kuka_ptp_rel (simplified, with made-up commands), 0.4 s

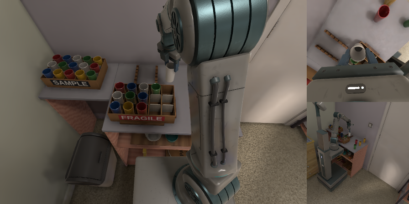R joints -33 19 -26 106 -3 50 59, 545 65 208, 15 -15 -98, -74 -68 -1, 49. Torso joints 484. Base. Head 0 54. Camera -4 150 685, 58 0 -81, 0 -100 0

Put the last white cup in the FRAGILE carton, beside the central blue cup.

PTP_REL {A1 -9.96, A2 -6.22, A3 1.46, A4 9.36, A5 -5.35, A6 -1.54, A7 13.98}
GRIP(42.6)
